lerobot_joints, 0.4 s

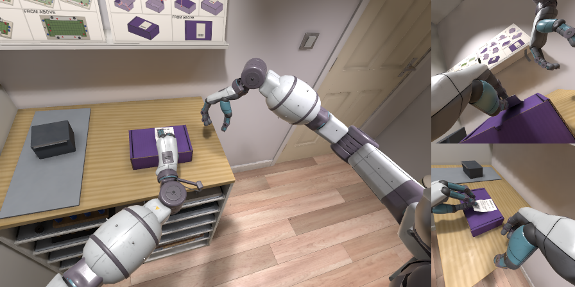R joints 87 36 -53 94 72 -83 23, 768 -88 1022, -30 11 -95, 84 49 -21, 58, tips 21 19 153, 29 97 155, 6 97 154. L joints 69 50 -71 117 -42 -55 99, 775 116 992, 85 -15 -51, -51 6 -86, 0, tips 21 -48 152, 30 -64 155, 6 -66 155. Torso joints 467. Base. Camera 226 276 1630, 55 -39 -74, -44 -89 14
{"right_j1.pos": 87.4, "right_j2.pos": 35.9, "right_j3.pos": -52.5, "right_j4.pos": 93.7, "right_j5.pos": 72.4, "right_j6.pos": -82.8, "right_j7.pos": 22.8, "right_grip.pos": 49, "right_thumb_x.pos": 21.3, "right_thumb_y.pos": 18.5, "right_thumb_z.pos": 153.1, "right_index_x.pos": 29.5, "right_index_y.pos": 97.2, "right_index_z.pos": 154.9, "right_middle_x.pos": 5.9, "right_middle_y.pos": 96.9, "right_middle_z.pos": 154.3, "left_j1.pos": 69.3, "left_j2.pos": 50.0, "left_j3.pos": -71.1, "left_j4.pos": 117.5, "left_j5.pos": -41.8, "left_j6.pos": -55.2, "left_j7.pos": 98.7, "left_grip.pos": 0, "left_thumb_x.pos": 21.3, "left_thumb_y.pos": -48.0, "left_thumb_z.pos": 152.3, "left_index_x.pos": 29.6, "left_index_y.pos": -64.3, "left_index_z.pos": 154.5, "left_middle_x.pos": 5.9, "left_middle_y.pos": -65.6, "left_middle_z.pos": 154.5, "t1.pos": 467.4, "forward.pos": 0.0, "left.pos": 0.0, "turn_left.pos": 0.0}

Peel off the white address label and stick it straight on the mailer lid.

{"right_j1.pos": 88.8, "right_j2.pos": 33.2, "right_j3.pos": -54.0, "right_j4.pos": 92.1, "right_j5.pos": 71.1, "right_j6.pos": -83.3, "right_j7.pos": 20.7, "right_grip.pos": 49, "right_thumb_x.pos": 21.4, "right_thumb_y.pos": 18.4, "right_thumb_z.pos": 153.1, "right_index_x.pos": 29.5, "right_index_y.pos": 97.5, "right_index_z.pos": 154.9, "right_middle_x.pos": 5.9, "right_middle_y.pos": 96.3, "right_middle_z.pos": 154.2, "left_j1.pos": 68.9, "left_j2.pos": 50.0, "left_j3.pos": -71.0, "left_j4.pos": 118.0, "left_j5.pos": -41.7, "left_j6.pos": -56.5, "left_j7.pos": 98.2, "left_grip.pos": 0, "left_thumb_x.pos": 20.4, "left_thumb_y.pos": -53.1, "left_thumb_z.pos": 150.5, "left_index_x.pos": 29.5, "left_index_y.pos": -61.5, "left_index_z.pos": 153.5, "left_middle_x.pos": 6.0, "left_middle_y.pos": -64.2, "left_middle_z.pos": 153.9, "t1.pos": 467.5, "forward.pos": 0.0, "left.pos": 0.0, "turn_left.pos": 0.0}
